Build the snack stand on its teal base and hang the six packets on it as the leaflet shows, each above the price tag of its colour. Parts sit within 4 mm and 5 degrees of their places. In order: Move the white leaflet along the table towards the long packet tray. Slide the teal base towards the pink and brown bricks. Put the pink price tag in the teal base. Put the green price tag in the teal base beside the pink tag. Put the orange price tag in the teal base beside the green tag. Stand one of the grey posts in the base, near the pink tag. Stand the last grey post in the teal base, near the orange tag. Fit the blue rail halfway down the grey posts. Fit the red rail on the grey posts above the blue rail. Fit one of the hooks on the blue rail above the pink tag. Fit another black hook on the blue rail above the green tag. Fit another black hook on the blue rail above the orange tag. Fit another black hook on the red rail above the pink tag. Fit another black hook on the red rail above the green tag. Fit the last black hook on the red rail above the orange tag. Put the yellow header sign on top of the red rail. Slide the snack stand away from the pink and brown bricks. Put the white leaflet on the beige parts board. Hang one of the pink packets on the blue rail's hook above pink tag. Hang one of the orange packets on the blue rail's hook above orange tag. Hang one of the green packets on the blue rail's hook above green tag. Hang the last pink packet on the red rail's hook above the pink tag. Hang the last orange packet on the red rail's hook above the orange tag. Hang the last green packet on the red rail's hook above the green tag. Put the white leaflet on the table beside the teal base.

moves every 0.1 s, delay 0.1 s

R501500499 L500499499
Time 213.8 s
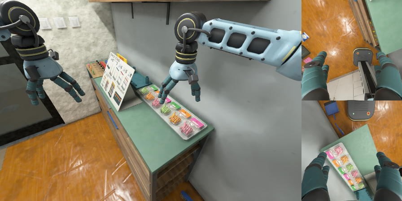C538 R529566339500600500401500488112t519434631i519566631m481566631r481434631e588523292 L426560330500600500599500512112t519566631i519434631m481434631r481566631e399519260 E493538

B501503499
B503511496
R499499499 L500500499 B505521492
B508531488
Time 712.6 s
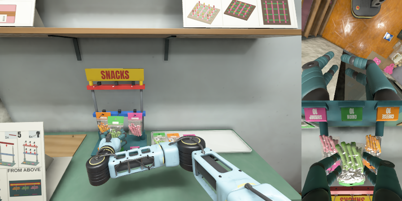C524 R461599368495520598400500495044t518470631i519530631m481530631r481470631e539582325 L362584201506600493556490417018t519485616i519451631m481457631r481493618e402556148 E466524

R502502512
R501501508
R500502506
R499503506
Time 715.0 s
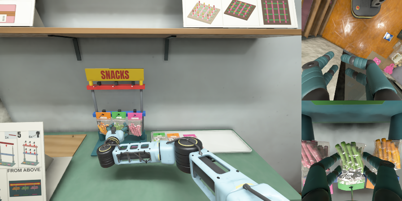C524 R459604389496515599400500496044t518470631i519530631m481530631r481470631e536583324 L362584201506600493556490417018t519485616i519451631m481457631r481493618e402556148 E466524

hold
hold
hold
hold
hold
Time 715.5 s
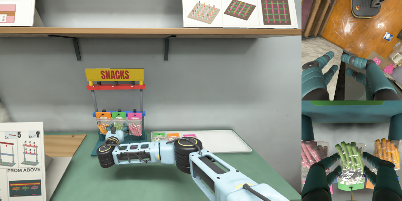C524 R459604389496515599400500496044t518470631i519530631m481530631r481470631e536583324 L362584201506600493556490417018t519485616i519451631m481457631r481493618e403556148 E466524

Rt500491500i500510500m500510500r500490500
Rt500485500i500514500m500514500r500486500
hold
hold
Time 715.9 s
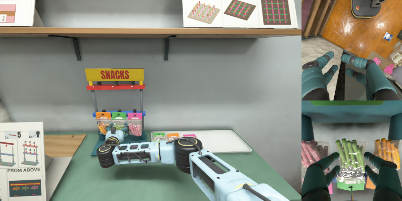C524 R459604389496515599400500496063t518460631i519539632m481539631r481461631e536583324 L362584201506600493556490417018t519485616i519451631m481457631r481493618e403556148 E466524

hold
hold
hold
hold
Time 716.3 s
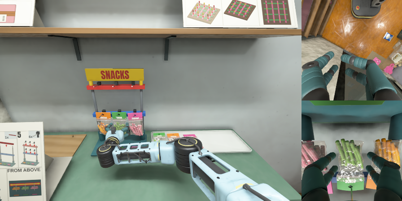C524 R459604389496515599400500496072t518456631i519544631m481544631r481456631e536583324 L362584201506600493556490417018t519485616i519451631m481457631r481493618e403556148 E466524

R502499500501500501500
hold
hold
hold
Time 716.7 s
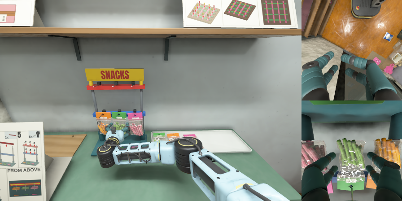C524 R459604389496514599400500496072t518456631i519544631m481544631r481456631e536583324 L362584201506600493556490417018t519485616i519451631m481457631r481493618e402556148 E466524

R501500499
hold
hold
hold
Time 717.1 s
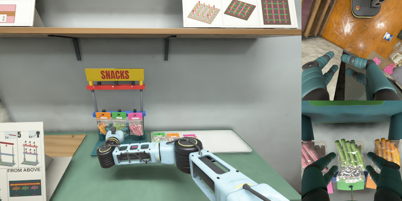C524 R459604389496514599400500496073t518456631i519544631m481544631r481456631e536583324 L362584201506600493556490417018t519485616i519451631m481457631r481493618e402556148 E466524

hold
hold
hold
hold
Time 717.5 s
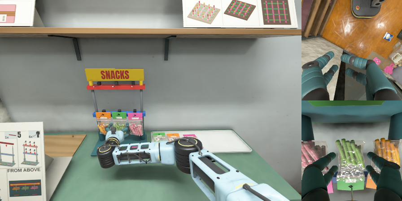C524 R459604389496514599400500496073t518456631i519544631m481544631r481456631e536583324 L362584201506600493556490417018t519485616i519451631m481457631r481493618e402556148 E466524

hold
hold
hold
hold
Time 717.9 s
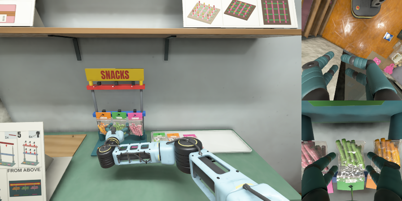C524 R459604389496514599400500496073t518456631i519544631m481544631r481456631e536583324 L362584201506600493556490417018t519485616i519451631m481457631r481493618e402556148 E466524

hold
hold
hold
hold
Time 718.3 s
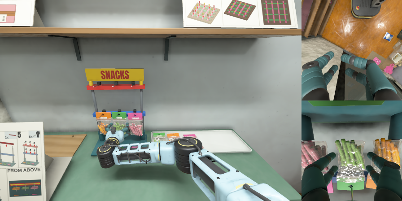C524 R459604389496514599400500496073t518456631i519544631m481544631r481456631e536583324 L362584201506600493556490417018t519485616i519451631m481457631r481493618e402556148 E466524

R502498488t500498500i500503500m500503500r500497500e501497501
R505496477499500500500t500493500i500507500m500507500r500492500
R516495469494500500500r500493500
R530495471488500499500
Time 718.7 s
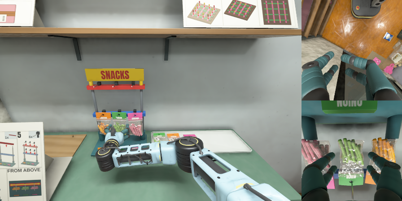C524 R460604384495515599400500495080t518452631i519547632m481547631r481453631e537583325 L362584201506600493556490417018t519485616i519451631m481457631r481493618e403556148 E466524

R550498483480500499500
R566500497473500498500
R575502506469501498500e571480499
R577501508468501498500e570476493
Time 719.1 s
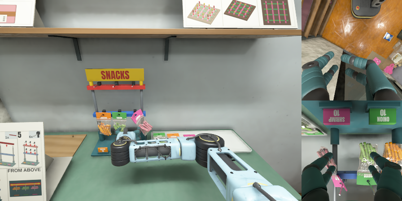C524 R478604379495540592400501495086t518449631i519550632m481551631r481450631e554581327 L362584201506600493556490417018t519485616i519451631m481457631r481493618e403556148 E466524

R577501508468501499500e564473488
R577501508467500499500r500498500
R577501509467500499500r500499500
R577502509467500499500
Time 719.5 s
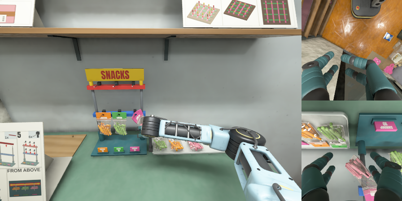C524 R505606381497572569400501495086t518449631i519551632m481551631r481449631e578572323 L361584201506600493556490417018t519485616i519451631m481457631r481493618e402556148 E466524

R577502509467500499500
R577502509467500499500
R577502510467500499500
R576503510467500499500
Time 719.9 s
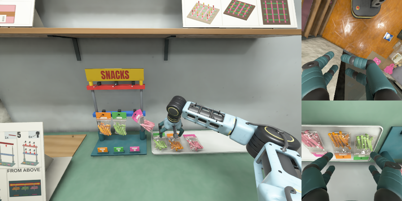C524 R532608384499594535400501494086t518449631i519551632m481551631r481449631e591566317 L361584201506600493556490417018t519485616i519451631m481457631r481493618e402556148 E466524

R574506509468500498500
R568509508471500498500
R550516505479500499500
R530521502487500499500
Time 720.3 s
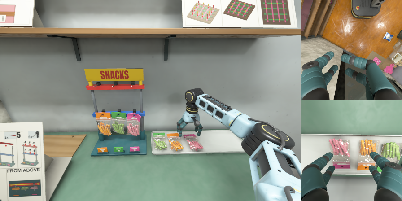C524 R558611387500600497400500493086t518449631i519551632m481551631r481449631e588565318 L361584201506600493556490417018t519485616i519451631m481457631r481493618e402556148 E466524

R514517499
hold
hold
hold
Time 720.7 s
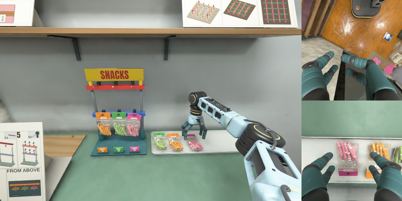C524 R563616387501599489400500493086t518449631i519551632m481551631r481449631e585567320 L361584201506600493556490417018t519485616i519451631m481457631r481493618e402556148 E466524

hold
hold
hold
hold
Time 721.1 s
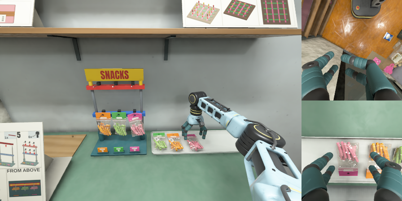C524 R563616387501599490400500493086t518449631i519551632m481551631r481449631e585567320 L361584201506600493556490417018t519485616i519451631m481457631r481493618e402556148 E466524

hold
R499499499
hold
hold
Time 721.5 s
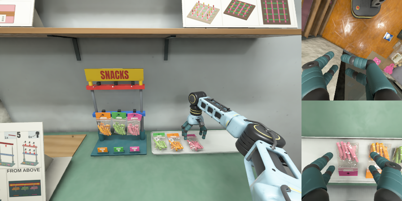C524 R563616387501599490400500493086t518449631i519551632m481551631r481449631e585567320 L361584201506600493556490417018t519485616i519451631m481457631r481493618e402556148 E466524

hold
hold
hold
hold
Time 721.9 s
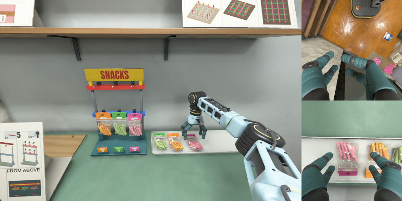C524 R563616387501599490400500493086t518449631i519551632m481551631r481449631e585567320 L361584201506600493556490417018t519485616i519451631m481457631r481493618e402556148 E466524

hold
hold
hold
R507499497500501500500t500497500i500504500m500503500r500497500
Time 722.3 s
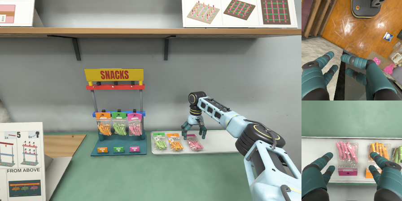C524 R563616387501599490400500493086t518449631i519551632m481551631r481449631e585567320 L361584201506600493556490417018t519485616i519451631m481457631r481493618e402556148 E466524

R513499495500502501500
R512499495
hold
hold
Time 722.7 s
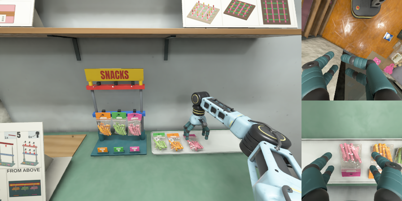C524 R566616386500599490400499495092t518446631i519554632m481554631r481446631e587567319 L361584201506600493556490417018t519485616i519451631m481457631r481493618e402556148 E466524

hold
hold
hold
hold
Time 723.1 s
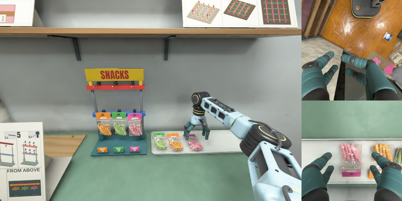C524 R566616386500599490400499495092t518446631i519554632m481554631r481446631e587567318 L361584201506600493556490417018t519485616i519451631m481457631r481493618e402556148 E466524

hold
hold
hold
R501512499
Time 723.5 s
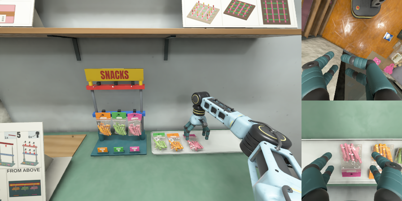C524 R566616386500599490400499495092t518446631i519554632m481554631r481446631e587567319 L361584201506600493556490417018t519485616i519451631m481457631r481493618e402556148 E466524

R502523499500500499500
R502530499
R501529500
R501525500
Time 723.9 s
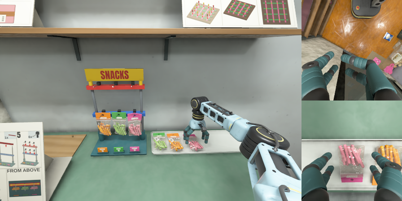C524 R566624386501599489400500495092t518446631i519554632m481554631r481446631e587568318 L361584201506600493556490417018t519485616i519451631m481457631r481493618e402556148 E466524

R500520499
R501512499
R501505499
R501501499
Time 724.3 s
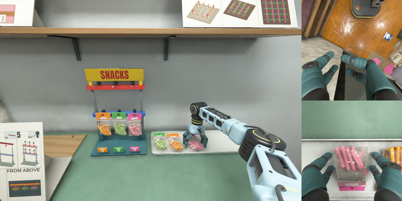C524 R566630386501599489400500495092t518446631i519554632m481554631r481446631e586570318 L361584201506600493556490417018t519485616i519451631m481457631r481493618e402556148 E466524

hold
hold
Rt500517500i500488501m500487501r500512501
Rt500526500i500483502m500483502r500517502
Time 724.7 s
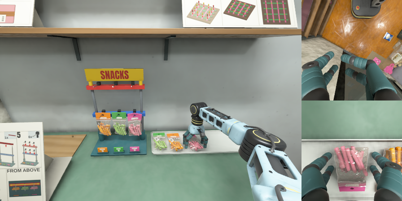C524 R566631386501599490400500495092t518446631i519554632m481554631r481446631e587571318 L361584201506600493556490417018t519485616i519451631m481457631r481493618e402556148 E466524

Ri500483501m500483501r500517501
Ri500485500m500484500r500515500
Ri500489499m500483499r500512499
Ri500490499m500484499r500511499
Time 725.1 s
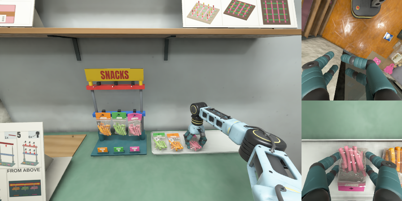C524 R566631386501599490400500495053t518470631i519538633m481537633r481463633e587571319 L361584201506600493556490417018t519485616i519451631m481457631r481493618e402556148 E466524

Ri500492499m500484498r500508499
Ri500494499m500484497r500505499
Ri500495499m500488497
Rm500495498
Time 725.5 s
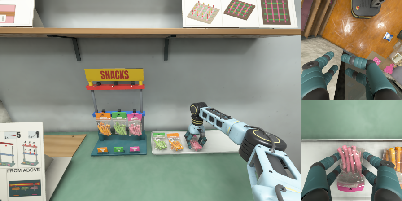C524 R567631386501599490400500495045t518470631i519531632m481523631r481469632e587571318 L361584201506600493556490417018t519485616i519451631m481457631r481493618e402556148 E466524

Rm500503500r500505498
Rm500506501r500507498
Rm500506501r500505499
Rr500501500
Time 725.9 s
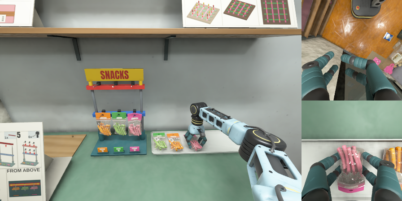C524 R566631386501599490400500495044t518471631i519530632m481526631r481472631e587571318 L361584201506600493556490417018t519485616i519451631m481457631r481493618e402556148 E466524

Rm500503500
hold
Rm500501500
Rm500499500
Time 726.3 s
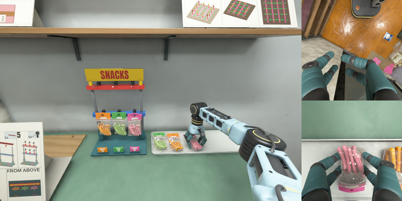C524 R566631386501599490400500495044t518471631i519530632m481529631r481472631e587571318 L361584201506600493556490417018t519485616i519451631m481457631r481493618e402556148 E466524

Rr500500501
Rr500500501
Rr500501500
hold
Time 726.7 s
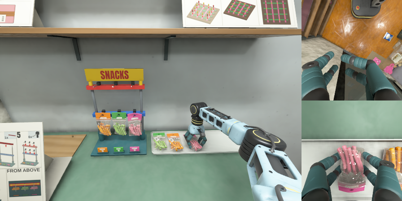C524 R566631386501599490400500495043t518471631i519530632m481529631r481471632e587571318 L361584201506600493556490417018t519485616i519451631m481457631r481493618e402556148 E466524

hold
R500492499
R500481499
R500469499501500500500
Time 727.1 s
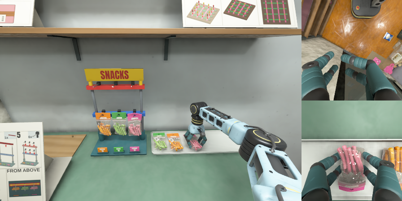C524 R566629386501599490400500495043t518471631i519530632m481529631r481471631e587570318 L361584201506600493556490417018t519485616i519451631m481457631r481493618e402556148 E466524

R499462499e503487499
R493458496504500500500
R485455493509501501500
R473455488516500501500
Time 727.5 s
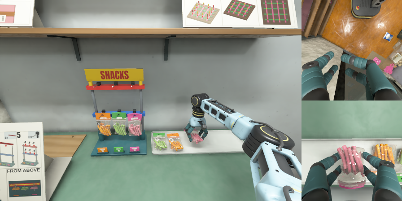C524 R565616386501600493400501495043t518471631i519530632m481529631r481471631e589566318 L361584201506600493556490417018t519485616i519451631m481457631r481493618e402556148 E466524

R463457484522500501500
R455459481527500501500
R451461479528500502500
R450463479529500502500
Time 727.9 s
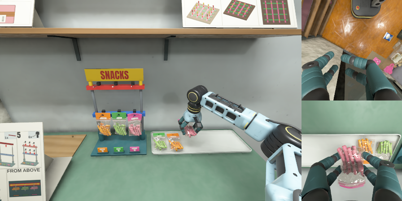C524 R551600381501598522400502496043t518471631i519530632m481529631r481471631e597562311 L361584201506600493556490417018t519485616i519451631m481457631r481493618e402556148 E466524

R449464479529499502500
R450464480529499502500
R450463480529499503500
R450463481529499503500
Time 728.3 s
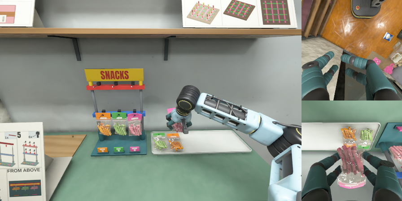C524 R533587375499583556400502496043t518471631i519530632m481529631r481471631e599560309 L361584201506600493556490417018t519485616i519451631m481457631r481493618e402556148 E466524

R450463481530499502500
R450464481530500502500e467507527
R448464482530500502500e457507530
R445464484529500501500e448508532
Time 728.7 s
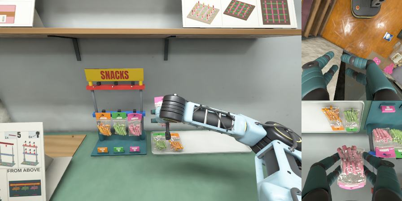C524 R515573368497557582400500496043t518471631i519530632m481529631r481471631e591562316 L361584201506600493556490417018t519485616i519451631m481457631r481493618e402556148 E466524

R442466486527499501500e440506530
R443471491523500501500
R447478497518500501500
R456486502513500500500
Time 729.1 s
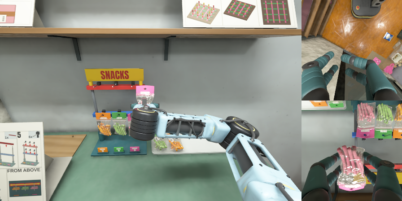C524 R494560364496529596400500496043t518471631i519530632m481529631r481471631e571564327 L361584201506600493556490417018t519485616i519451631m481457631r481493618e402556148 E466524

R465494506
R478498506
R490500504501499500500
R498501502
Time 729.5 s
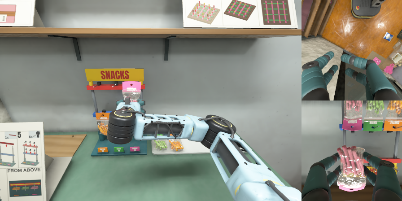C524 R482558366496521598400500496043t518471631i519530632m481529631r481471631e557565329 L362584201506600493556490417018t519485616i519451631m481457631r481493618e403556148 E466524

hold
hold
hold
hold
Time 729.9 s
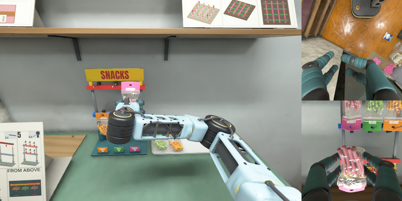C524 R482558366496520598400500495043t518471631i519530632m481529631r481471631e556565330 L361584201506600493556490417018t519485616i519451631m481457631r481493618e402556148 E466524

hold
hold
R503500500
hold
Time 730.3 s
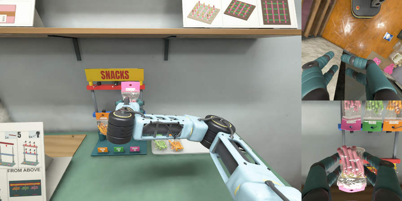C524 R482558366496520598400500495043t518471631i519530632m481529631r481471631e557565329 L361584201506600493556490417018t519485616i519451631m481457631r481493618e402556148 E466524

hold
hold
hold
hold
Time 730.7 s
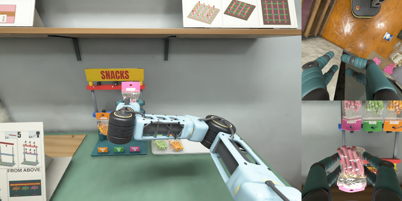C524 R482558366496520598400500495043t518471631i519530632m481529631r481471631e557565329 L361584201506600493556490417018t519485616i519451631m481457631r481493618e402556148 E466524

R502499500
hold
hold
hold
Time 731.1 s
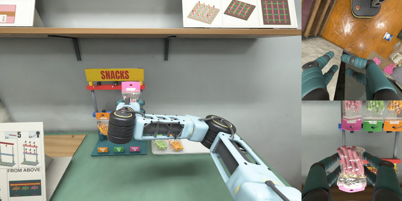C524 R482558366496521598400500495043t518471631i519530632m481529631r481471631e557565329 L361584201506600493556490417018t519485616i519451631m481457631r481493618e402556148 E466524

hold
hold
R501503506
R501506512
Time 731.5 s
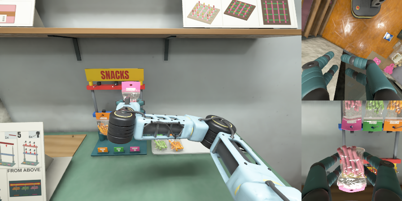C524 R482558367496520598400500495043t518471631i519530632m481529631r481471631e557565329 L361584201506600493556490417018t519485616i519451631m481457631r481493618e402556148 E466524

R501508517
R501508518
R501507516
R501506512
